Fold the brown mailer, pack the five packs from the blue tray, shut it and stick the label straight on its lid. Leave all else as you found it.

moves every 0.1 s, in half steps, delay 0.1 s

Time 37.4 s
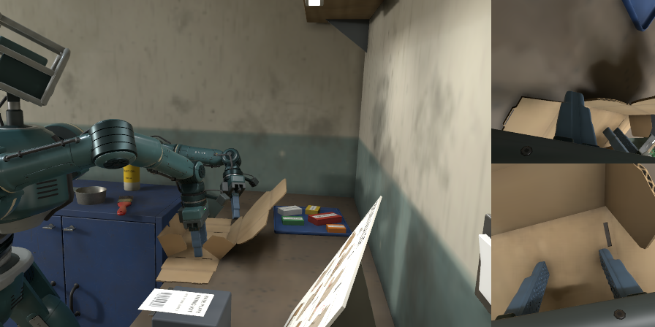C510 R472609526514599499492500400062e436529462 L498607585511576436530436429000e419560625

L515508450485500501500
L473494462492500500500
L441472481
L427466487
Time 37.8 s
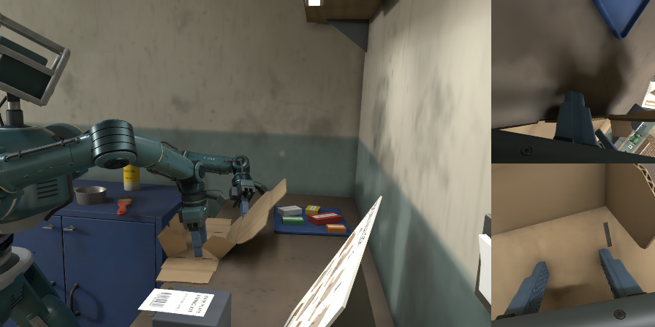C510 R472609526514599499492500400062e436529462 L498606577511570430531430435000e416561628

L432476473500500500500
L450488457507500497500
L464496446517498497500
L480504441523498499500e509476494
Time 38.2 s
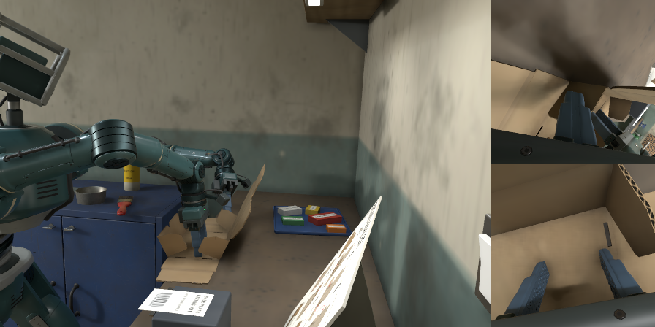C510 R472609526514599498492500400062e436529462 L485601571512573432530432433000e409559635

L492508439523498497500e525476481
L506512444523500497500e532476472
L514514452523500497500
L518516465523498497500
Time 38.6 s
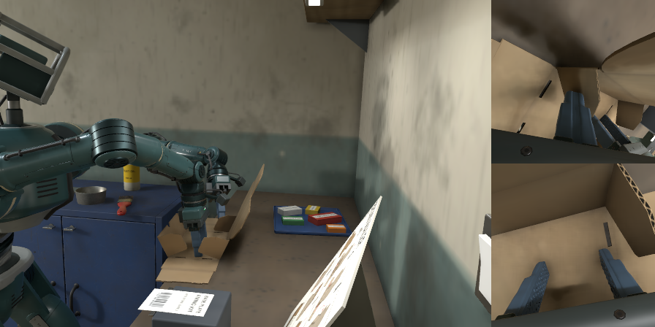C510 R472609526514599499492500400062e436529462 L484602559515583446530444423000e415554630

L515512479523498497500
L487508493515500497500
L454506505506500499500
L432506512
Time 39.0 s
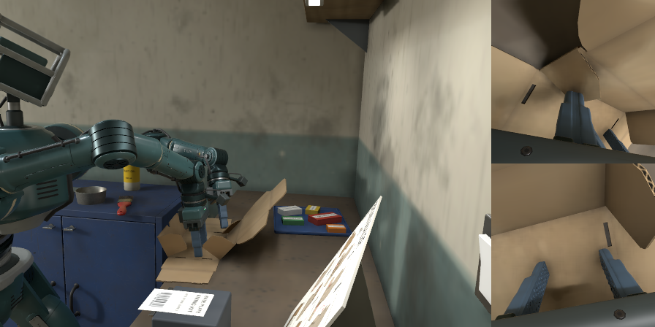C510 R472609526514599499492500400062e436529462 L483604555517589457529454416000e416551629

L432502514
L453484511
L482462508
L498442518498500502500
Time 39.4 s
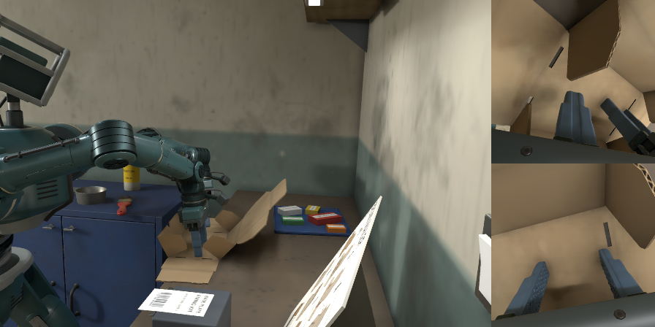C510 R472609526514599499492500400062e436529462 L471602557517589458529454416000e410550635

L503432535
L504448566498502502500
L505472595496502501500e450494534
L502500617
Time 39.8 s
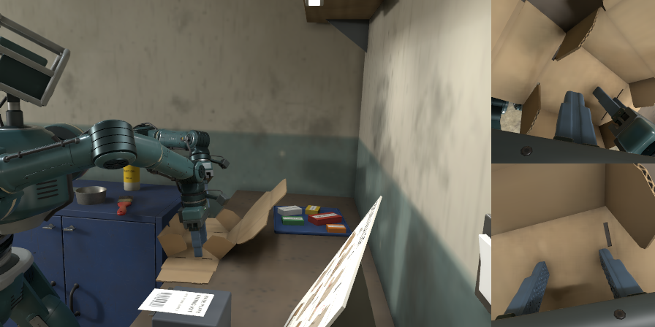C510 R472609526514599499492500400062e436529462 L471590567517588456529453417000e403548640

L498514624496500501500
L494526625
L492530625497500504500
L493544611497500504500
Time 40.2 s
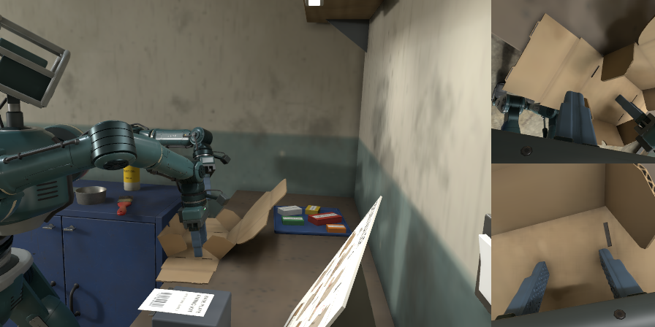C510 R472609526514599499492500400062e436529462 L470593593516587453529451418000e390551646

L493560591496500501500e468510514
L497578554
L500588518498500500500
L501584494
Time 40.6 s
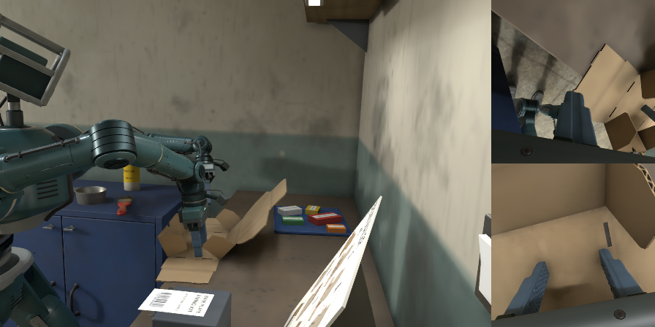C510 R472609526514599499492500400062e436529462 L468606609515586451530449420000e386554648

L502568492498500502500
L501540494
L502518498
L502502498
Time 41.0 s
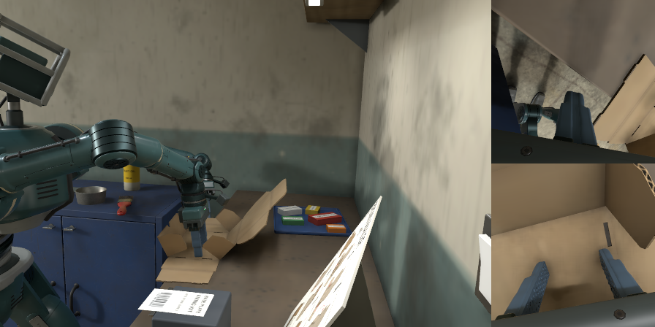C510 R472609526514599499492500400062e436529462 L468617608515585449530447420000e387556648

hold
hold
hold
L499510467
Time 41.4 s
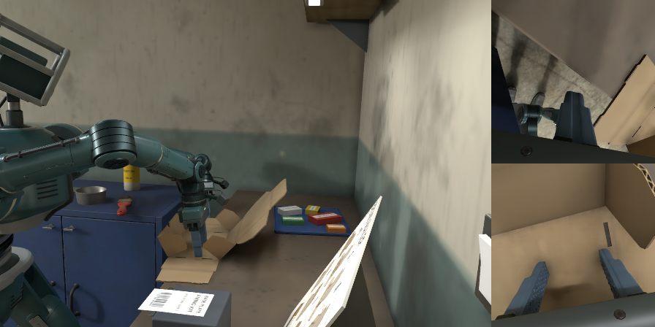C510 R472609526514599499492500400062e436529462 L468617608515585450530448420000e387556648

L495510438
L494474440
L498430461503506496500
L500406453508536481500e511474498
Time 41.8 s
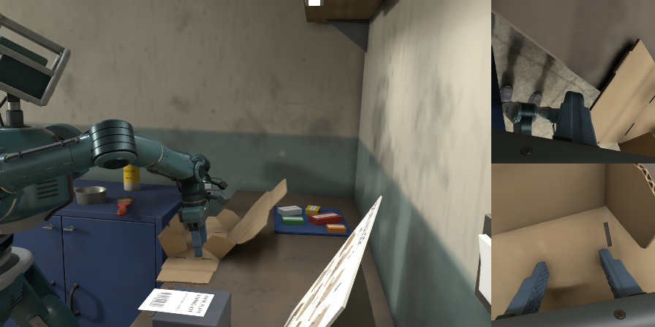C510 R472609526514599498492499400062e436529462 L467612599515585450528448419000e387555647

L500410441516560471500
L505420427521548480500
R500520500 L509428416520524494500
L515442409520508502500
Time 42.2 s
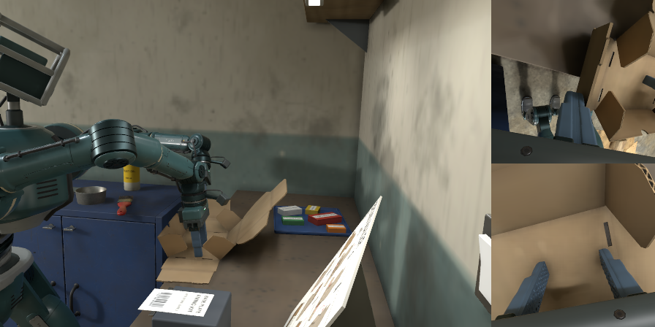C510 R472609526515599498492500400062e436529462 L467594585512590458496458409000e395550644

L515456409520502504500
L513474417516500503500e563468454
L510488433510500502500
L507504495498500500500
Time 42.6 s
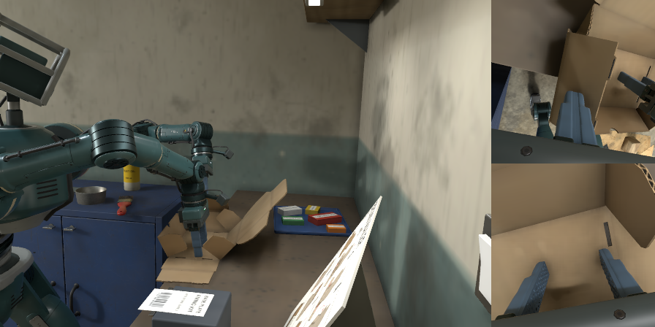C510 R472609526514599498492500400062e436529462 L470587568509594468495469405000e409544635

L502522566484498497500
L498556618475498495500
R500518500 L494580625475498495500
R500502500 L496562585482498496500
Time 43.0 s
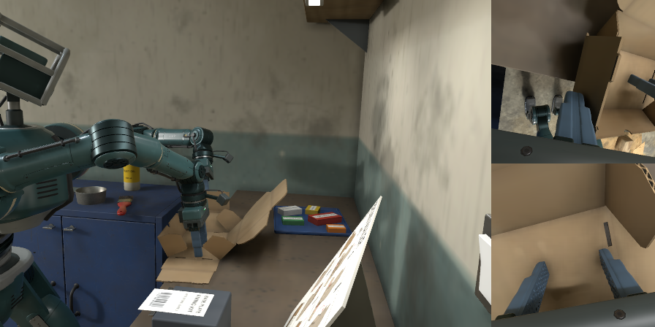C510 R472609526514599498492500400062e436529462 L469597586513589455495456411000e395551644

R500484500502500502540 L501524533
R502456500502500500540
R502432498502508498540
R500422500504548503537
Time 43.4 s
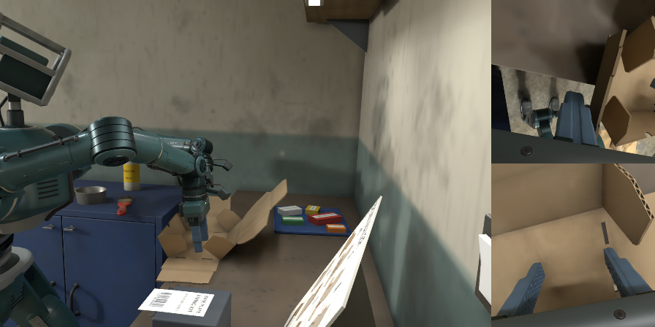C510 R472601526514599499490500400082e435525461 L469600590514587453495453412000e392553646

R500420498507590508500e481456512
R500438490507594508500
R498458479505578505500
R498472473505566505500
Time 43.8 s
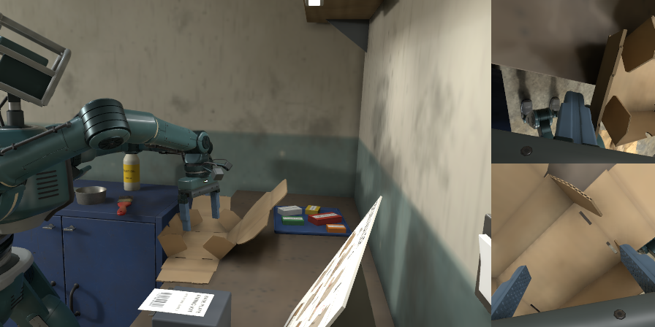C510 R472588524508600497435503424110e431518461 L469600591514587453495453412000e392553646

R496474469505568505500
R495484456505582505500e486476470
R493498445507594506500e484476460
R493518454507588506500e491488467
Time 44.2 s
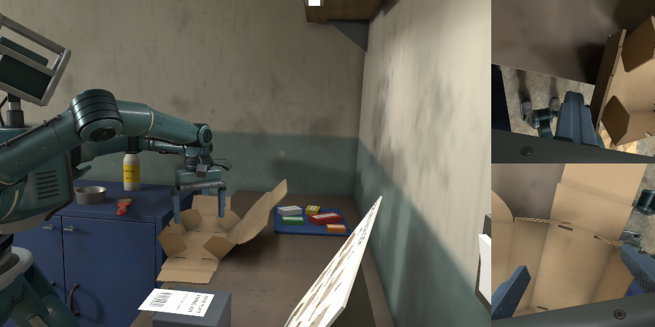C510 R471585515503600498404502472110e429513455 L469600591514587453495453412000e392553646

R496532472505570505500e498500481
R498540489503540505500e505510495
R498538498502514502500
R500526500
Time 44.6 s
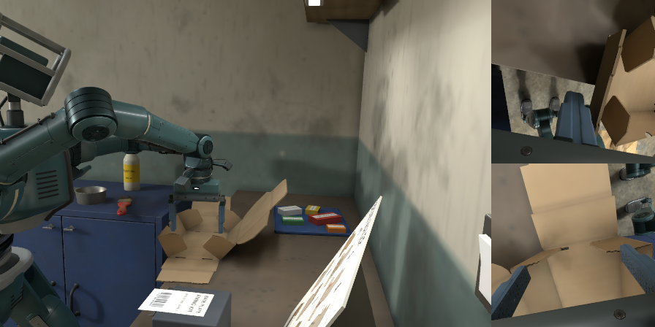C510 R471592511500600500400500505110e429514453 L469600591514587453495453412000e392553646

hold
hold
hold
hold
R498506500500500502487 L500498498502500500515
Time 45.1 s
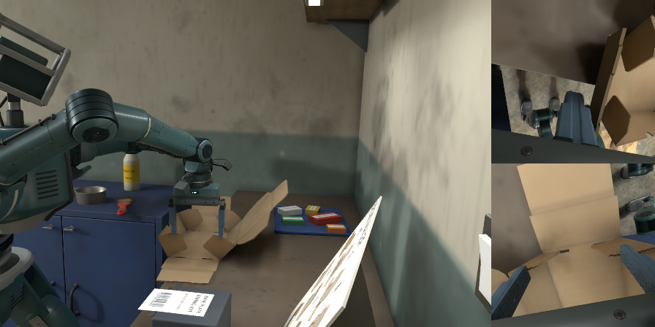C510 R471592511501600500400501505110e429514453 L469600590514587453495453412000e392553646

R498508500 L501484486508500502500
R498512502500498502477 L502470472516502503527
R496514501 L503466466516502503500e532476482
R496518501500498502481 L502474470511502504500
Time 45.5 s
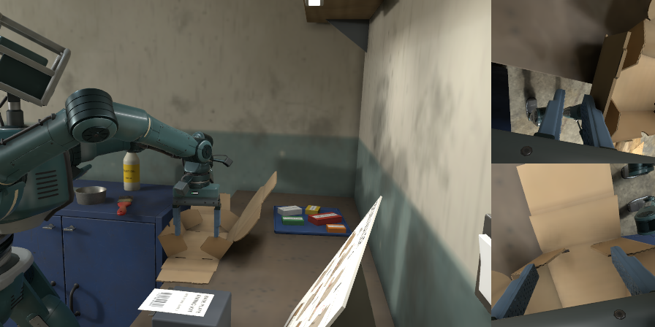C510 R471593511501600500400501506083e429514453 L469595586512591460495460408030e396550643

R496518501 L502486482
R496518501499498504482 L502496492502500500500
R496520501
R498522502501498504483 L502500500
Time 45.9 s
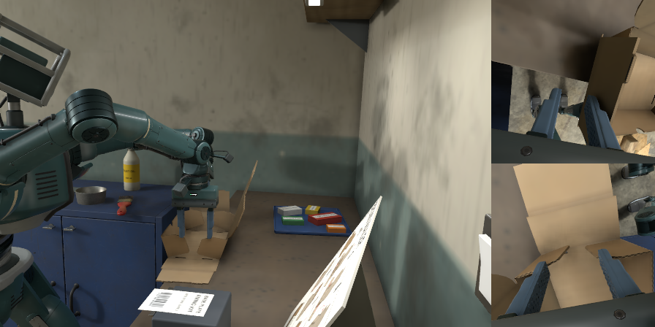C510 R470594511501600500400501506056e429515453 L469593583511592463495463407030e399548642

R498524500
R498522502502498502483
R499526506504498503500
R499526512506498501484
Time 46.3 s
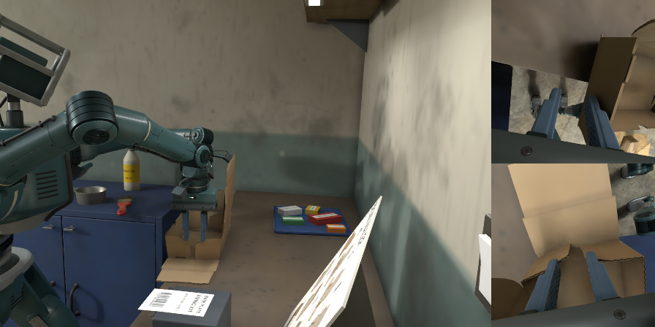C510 R469596512501600501400501506028e430516452 L469593584511592462495463407030e399548642

R499528516508498502500
R495530522510498502500
R495532532512498502504
R495534534514498503500
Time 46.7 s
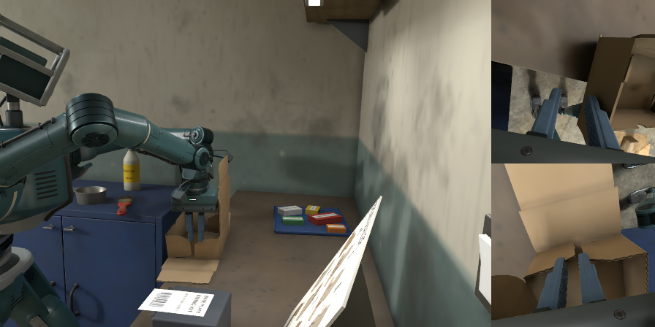C510 R470597515503600508400502506017e430517451 L469592583511592462495463407030e399548642

R495534522
hold
hold
hold
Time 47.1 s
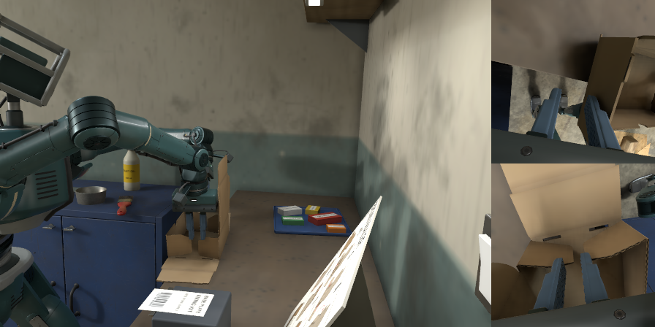C510 R470597519504599513400503506019e431518451 L469593584511592462495463407030e399548642

R492530498498498508500
hold
hold
L503490474507500504500
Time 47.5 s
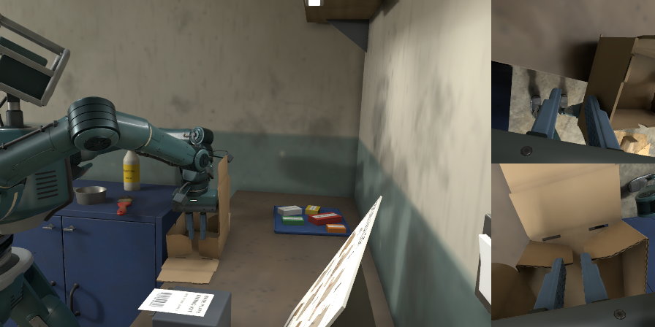C510 R470597519503599513400503506020e431518451 L469593584511592462495463407030e399548642

L507480448515498505515
L513482439523500505500
L517492448529500506520
L513504456529502508500
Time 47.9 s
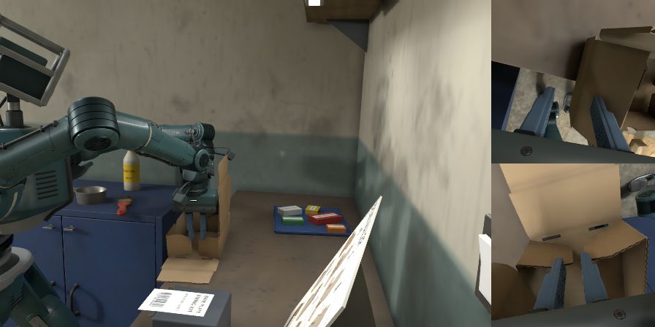C510 R470597519503599513400503506020e431518451 L471589574507597477496477403053e410544634

L505512458529502508500
L502524462525500507500
L502534464521500506500
L501546474515500505500
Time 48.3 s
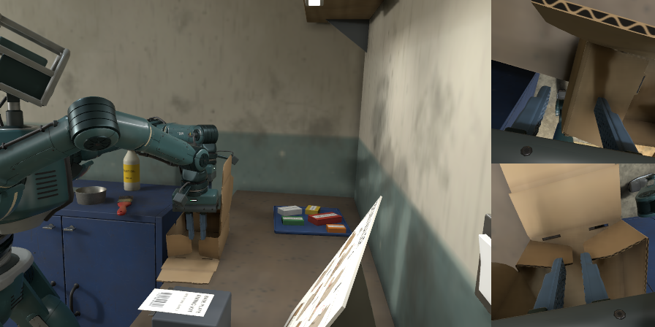C510 R470597519503599513400503506020e431518451 L471593566501600495496495400054e420541624

R493530496499498506504 L501552484512500502492e519504475
R492526498499496506500 L502554492514500501500
R492520500498494508500 L503550496516500501490
R494520501501496506500 L501544504518500500500
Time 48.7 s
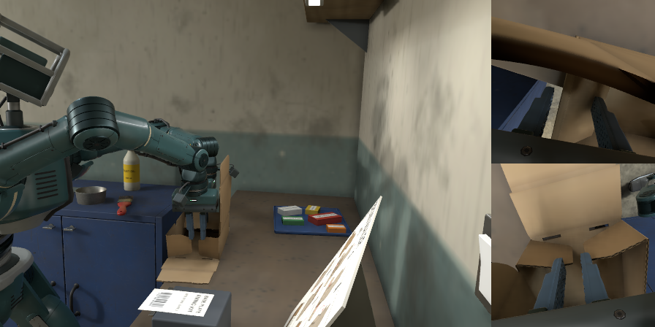C510 R470597519503599514400502505020e431518451 L471602563500600505496505400039e424542619

R494520501505496505500 L501536513518500500487
R495520497507498504500 L501526513516500499500
R495522497507498504500 L502522509512500501490
R495522497507498506500 L500520508506500501490
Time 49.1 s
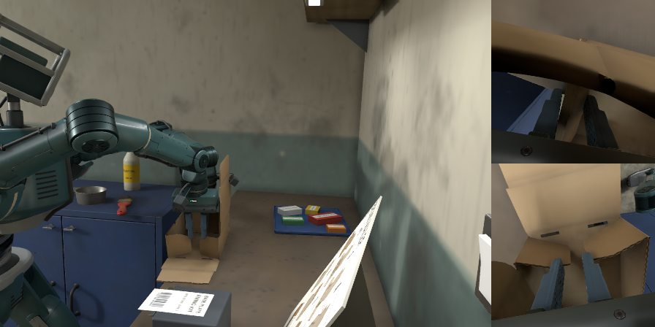C510 R470597519503598519400502504023e431519448 L471606566501599517496517401023e426543616

R495522497507498506500 L500516508502500500490
R495522497507498504500 L501516504500500502491
R495522497507498504500 L500514502496500501492
R495522497505498505500 L500514500489498502492
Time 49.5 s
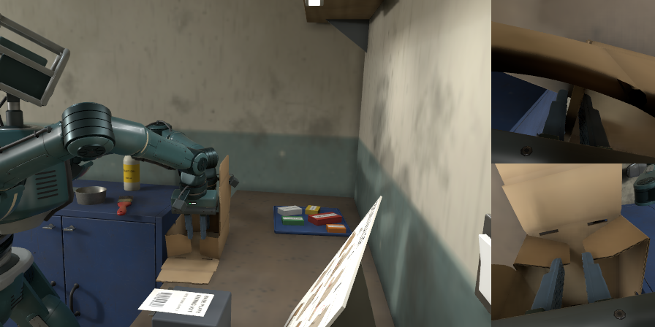C510 R470597519503596526400502504023e431521444 L471607567501599514496514401014e425543617

R495516495503498505497 L500514500485498501493
R494492480507498504500 L500514500485500501494
R494470462512498502500e479492446 L500514500487500501495
R494474441504500501500 L500512502496498501500
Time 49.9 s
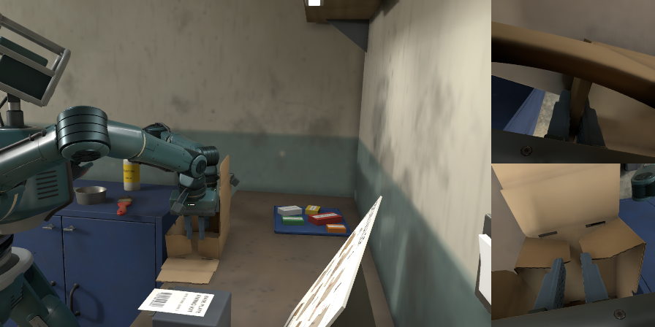C510 R469594515502595532400500504020e429521437 L471607566500600500495500400008e422546622

R496502432494500501515
R498536453491498502500
R501550488493498503522
R503542525
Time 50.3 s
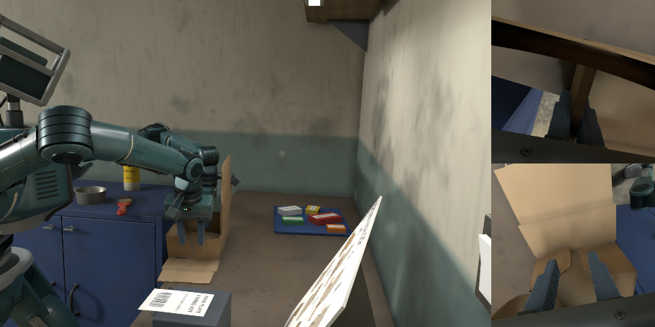C510 R468599506501596529400500503044e427522432 L471607566500600501496501400008e422545622

R504522548498500500519
R505508554502500498500
R504502550506502499520
R503500544
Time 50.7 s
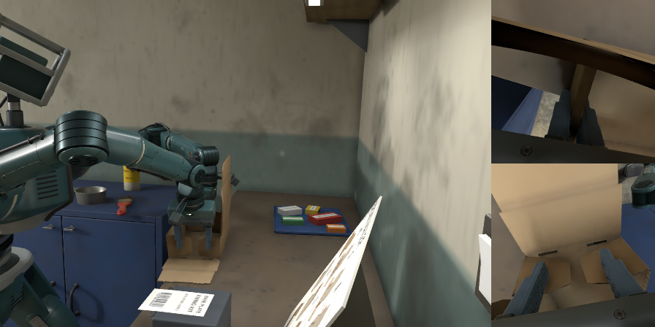C510 R469602516501596529400500504072e431524439 L471607566500600501496501400008e422545622

R504500540504500501519e508498530
R503500533e507498526
R503500525
hold
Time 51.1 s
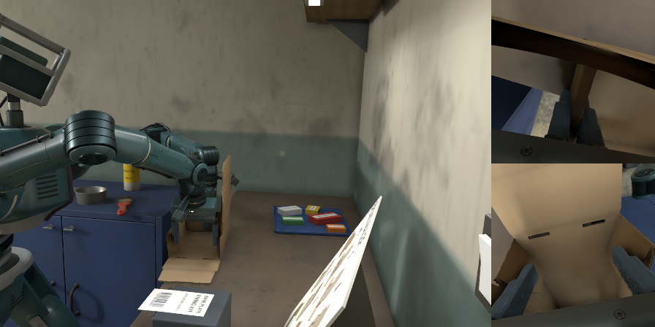C510 R469601522501595531400500504091e432524445 L471607566500600500496500400008e422545622

R501496504500500500490
R501480496500500500490
R501464488500500500490
R497448477500500500490
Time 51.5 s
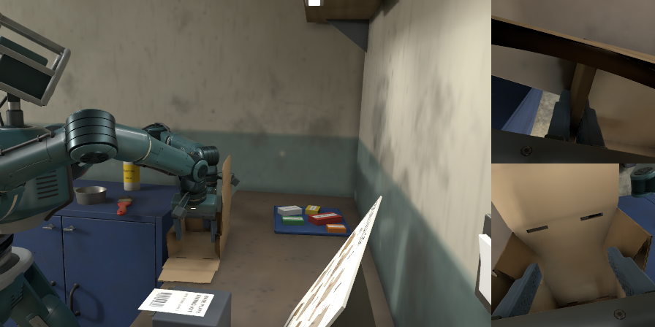C510 R469597522501595531400500504081e431522443 L471607566500600500496500400008e422545622

R493444466500498500460
R489450447499490496460
R483466427496476489460
R478478412493442476460e458492420
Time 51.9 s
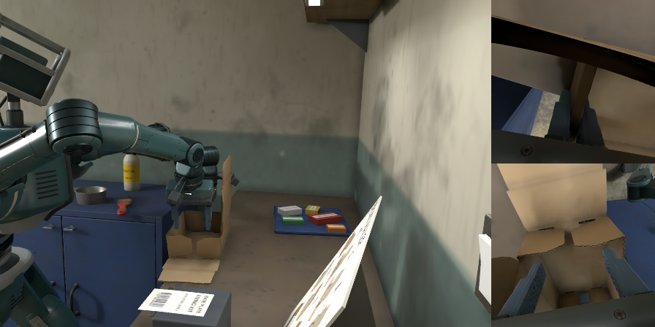C510 R467587511502595530400504495061e426518432 L471607566500600500496500400008e422545622

R477486405489410463460e453504412
R478496401487396456460e450520408
R482502402487394456460e446532409
R487512405486396458466e442540414
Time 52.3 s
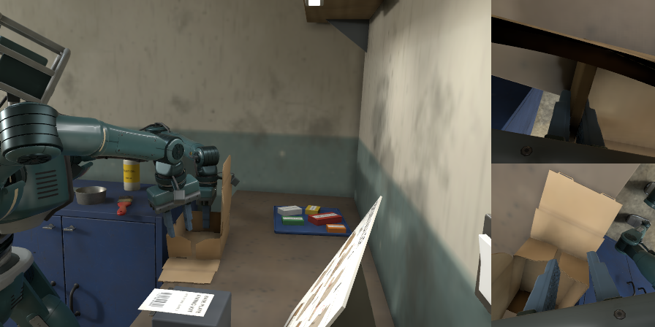C510 R462585490511596527432527432025e415521413 L471607566500600501496501400008e422545622

R492520410486402460500e443546423
R494530421489416465500e447546434
R496536440491436474500
R500542471495464485500
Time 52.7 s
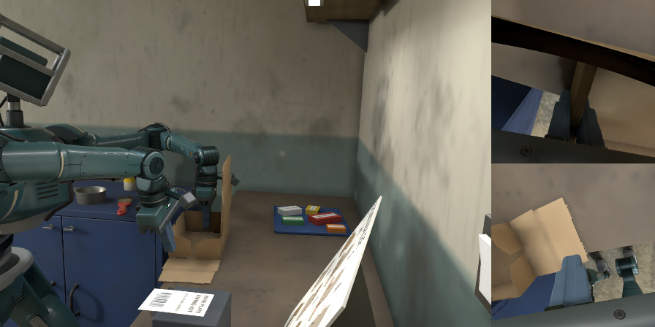C510 R461591474518594530491532406000e404530399 L471607566500600501496501400008e422545622

R500540498
R500526508498498500500
R501510504
hold
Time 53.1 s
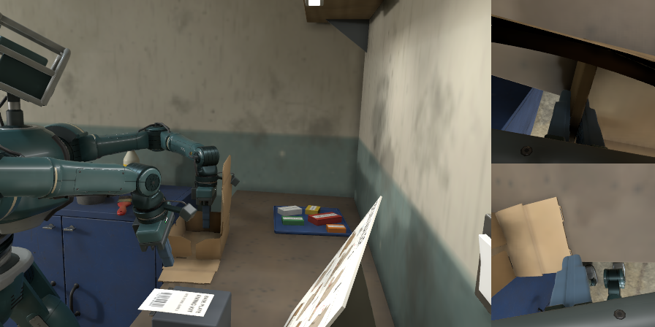C510 R461596474519594530497531405000e405533399 L471607566500600501496501400008e422545622

hold
hold
hold
R500498502
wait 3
L501512504487500501500
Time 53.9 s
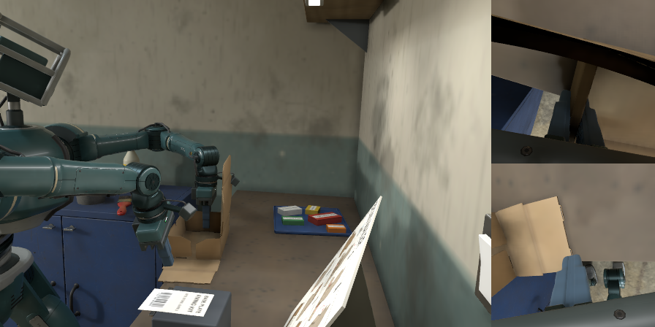C510 R461596474519594530497531405000e405532399 L471607566500600501496501400008e422545622

L501512504477500501500
L501512506473500502500
R503504505 L501512504475500503500
R506516528 L501512504483500503500
